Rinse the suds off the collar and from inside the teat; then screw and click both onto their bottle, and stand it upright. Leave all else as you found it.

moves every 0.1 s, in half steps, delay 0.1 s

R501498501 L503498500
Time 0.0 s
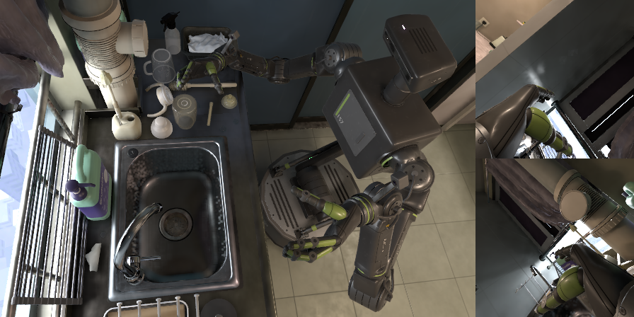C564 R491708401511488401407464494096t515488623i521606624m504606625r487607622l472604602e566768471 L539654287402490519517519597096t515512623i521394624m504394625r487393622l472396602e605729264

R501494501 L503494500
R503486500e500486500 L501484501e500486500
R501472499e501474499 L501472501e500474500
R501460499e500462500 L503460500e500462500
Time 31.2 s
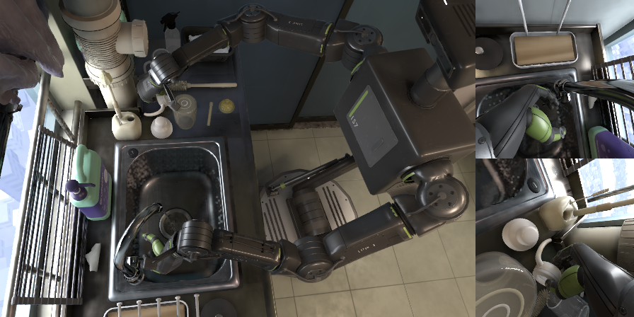C564 R456740416525583550410539481016t516529624i524561625m506559624r491540559l479539553e527684442 L462731289434557549487427567043t515482625i524424625m507424625r490460566l479461560e563710279

R518460505
R519454507
R518456505i499492498m500493498r499501499l500501499
R515452505495506507500
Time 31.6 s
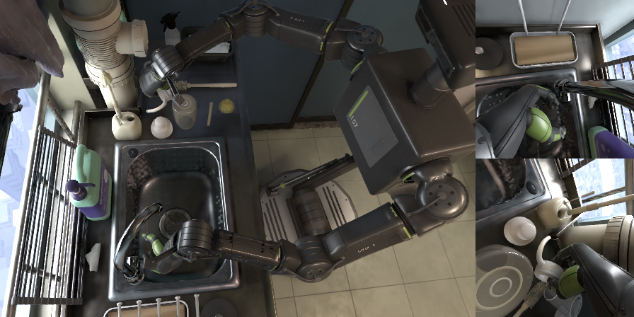C564 R459733417524583550410538480008t514534622i524559624m506556623r491541558l479541552e528682446 L462731289434557549487427567043t515482625i524424625m507424625r490460566l479461560e563710279

R515446505489514512500
R521444508483522520500t503517495i498492498r500501499l500501500
R525444510477526526500
R528444510474530528500
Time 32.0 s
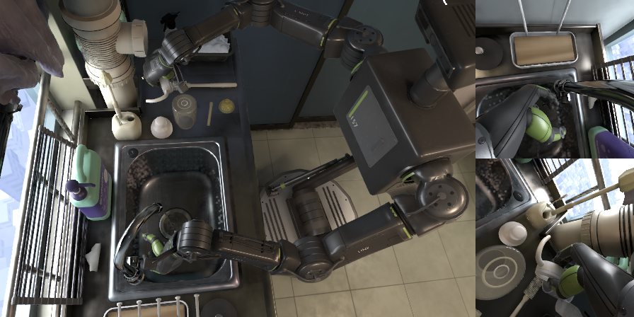C564 R462723418519590539404526488007t513534623i523558624m506554623r490542557l478542551e532678453 L462732288434557549487427567043t515482625i524424625m507424625r490460566l479461560e563710279

R529444506471534531500t504517494i499491497r500501499
R530444495467536532500
R531444481463538530500
R528446456456536526500
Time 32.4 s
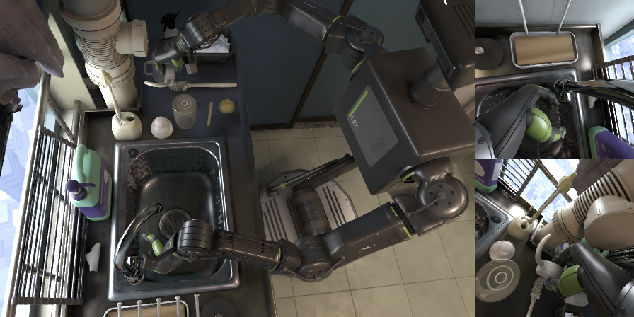C564 R467712418503599514400502509006t514534623i523557624m506554623r490543556l478542551e541677465 L462731289434557549487427567043t515482625i524424625m507424625r490460566l479461560e563710279

R524454431452534521500
R514472407455526513500
R506486393460516503500
R499496388465508497500
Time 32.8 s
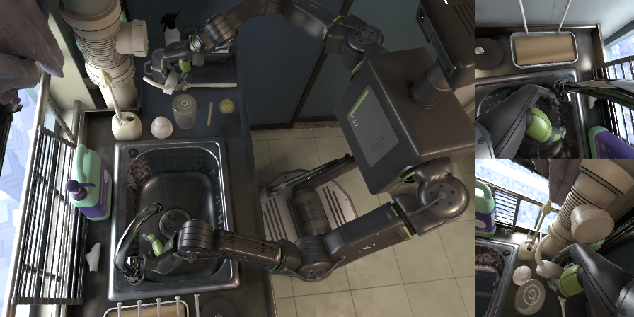C564 R470704398490597478405497532006t513534623i523557624m506553623r490543556l478542551e540678464 L462731289434557549487427567043t515482625i524424625m507424625r490460566l479461560e563710279

R497502388468504494500
R497506388471502491500
R498510389472502490500t505518494m500497500
R499512388471502488500
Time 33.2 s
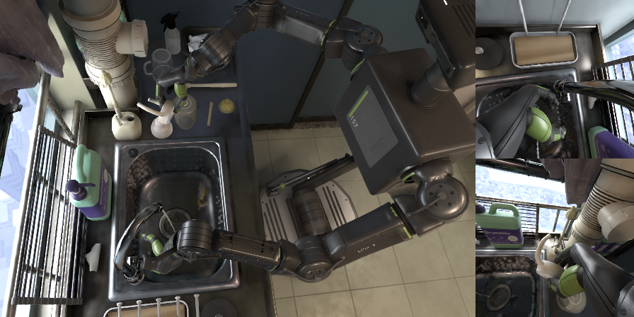C564 R470705373495590457406511533006t514534623i524557624m506554623r490543556l478542551e531683451 L462731289434557549487427567043t515482625i524424625m507424625r490460566l479461560e563710279

R498514387472502487500
R499516388472504487500
R502518388471506486500
R506518390471508486500
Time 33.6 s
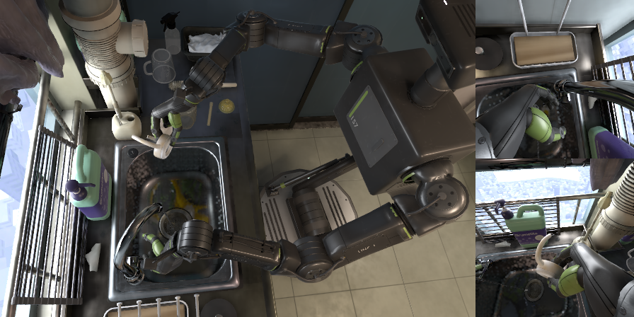C564 R469708351502581442409525532006t514534623i524557624m506554624r490543556l478542551e526687439 L462732288434557549487427567043t515482625i524424625m507424625r490460566l479461560e563710279

R509518390471510483500
R512518393470514481500
R513518397471516483500
R515516414475516484500
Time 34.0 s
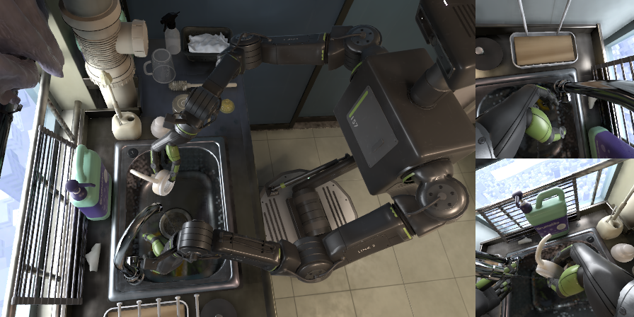C564 R472712327506566425416544532005t514534623i524557624m506554624r490543556l478542551e523693424 L462732288434557549487427567043t515482625i524424625m507424625r490460566l479461560e563710279

R515514433481514488500
R508504461489510494500
R504500483496504498500
R503498497e503508492
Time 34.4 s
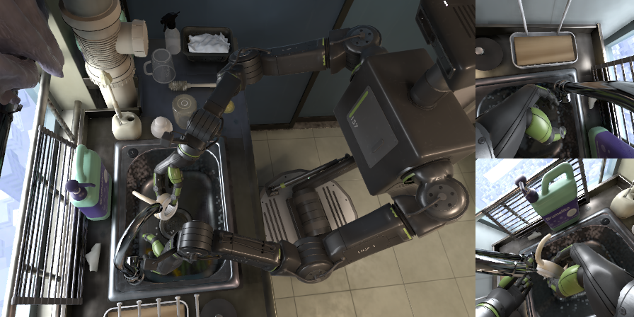C564 R474715314504557418422554533005t514535623i524557624m506553624r490543556l478542551e524697413 L462732288434557549487427567043t515482625i524424625m507424625r490460566l479461560e563710279

R507498502
R510498505
R508496506
R505496509
